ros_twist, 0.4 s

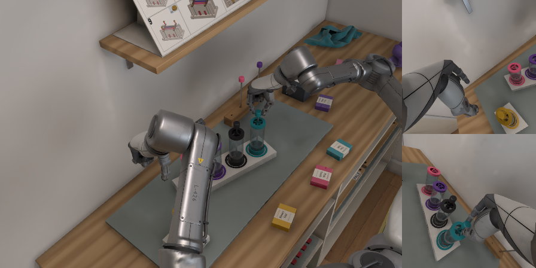R 624 -152 222, 1 1 -100, 94 34 1, 5, tips 16 37 133, 18 67 135, 7 49 67, -11 46 60. L 638 304 345, 0 0 -100, -100 8 0, 41, tips 12 -12 134, 16 -90 136, 7 -47 80, -11 -43 71. Base. Camera 92 701 1084, 50 -52 -69, -76 -64 -6

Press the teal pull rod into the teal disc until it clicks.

right_twist: {linear: {x: -0.001, y: 0.001, z: -0.034}, angular: {x: 0.00, y: 0.00, z: 0.00}}
right_gripper: {position: 0.000}
right_thumb: {thumb_x: 0.000, thumb_y: 0.000, thumb_z: 0.000}
right_index: {index_x: 0.000, index_y: 0.000, index_z: 0.000}
right_middle: {middle_x: 0.000, middle_y: 0.000, middle_z: 0.000}
right_ring: {ring_x: 0.000, ring_y: 0.000, ring_z: 0.000}
left_twist: {linear: {x: -0.001, y: 0.000, z: 0.001}, angular: {x: 0.00, y: 0.00, z: 0.00}}
left_gripper: {position: 0.041}
left_thumb: {thumb_x: 0.000, thumb_y: 0.000, thumb_z: 0.000}
left_index: {index_x: 0.000, index_y: 0.000, index_z: 0.000}
left_middle: {middle_x: 0.000, middle_y: 0.000, middle_z: 0.000}
left_ring: {ring_x: 0.000, ring_y: 0.000, ring_z: 0.000}
cmd_vel: {linear: {x: 0.000, y: 0.000}, angular: {z: 0.000}}
